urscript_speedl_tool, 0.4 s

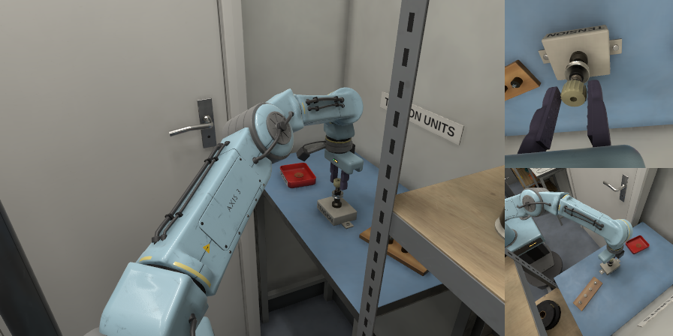R 191 505 830, -1 100 0, -41 0 91, 31. Camera 609, -2 49 87, 100 5 0

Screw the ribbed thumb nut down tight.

speedl(in_tool([0.029, -0.011, 0.000, 0.00, -0.01, -2.07]), a=5)
rq_move(146)
